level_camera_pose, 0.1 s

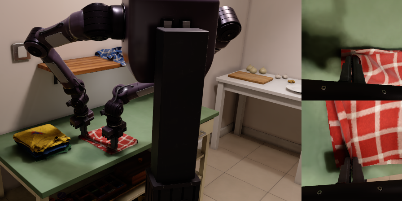R -143 682 1286, -1 98 20, 68 -14 72, 3. L -312 678 1409, -1 95 33, 68 -24 69, 2. Base. Camera 1492, 1 33 94, 100 -4 0
R464671572499598520568486572003 L422670602499595533568476569002 B500500500

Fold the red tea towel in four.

R464671571499598519568487572000 L422670602499594533568476569000
